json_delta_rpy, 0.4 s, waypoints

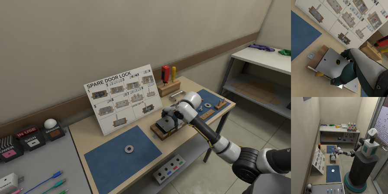R 539 -262 851, -5 2 -100, 96 -26 -6, 85, tips 15 -2 125, 21 97 125, 4 98 125, -12 97 121, -27 94 107. Base. Camera 288 238 1452, 51 -60 -61, -77 -63 -3

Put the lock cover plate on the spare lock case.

{"arm": {"position": {"x": -1.4, "y": 1.2, "z": -3.7}, "rotation": {"roll": 0.1, "pitch": 0.2, "yaw": 0.0}, "grip": 0.73, "thumb": {"thumb_x": 0.0, "thumb_y": 9.9, "thumb_z": 1.0}, "index": {"index_x": -0.1, "index_y": -9.2, "index_z": 1.3}, "middle": {"middle_x": 0.0, "middle_y": -2.2, "middle_z": 0.2}, "ring": {"ring_x": 0.0, "ring_y": -3.5, "ring_z": 0.4}, "little": {"little_x": 0.2, "little_y": -0.4, "little_z": -0.1}}, "base": {"forward": 0.0, "left": -0.2, "turn_left": 0.0}}
